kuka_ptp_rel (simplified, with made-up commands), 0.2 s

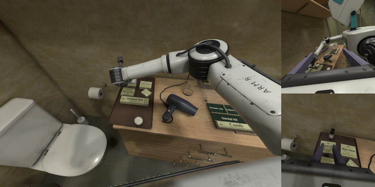R joints 93 2 -114 74 -130 71 103, 658 -24 69, 71 -19 -68, -26 -97 0, 37. L joints 1 45 56 126 -35 92 -31, 249 255 383, 18 -98 -7, -98 -18 -9, 128. Torso joints 371. Base. Camera 148 -13 488, 66 -11 -74, -17 -99 0

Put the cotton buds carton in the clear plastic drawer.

R: PTP_REL {A1 -0.32, A2 -0.05, A3 -0.10, A4 -0.77, A5 -0.11, A6 -0.50, A7 -0.39}
R: GRIP(76.9)
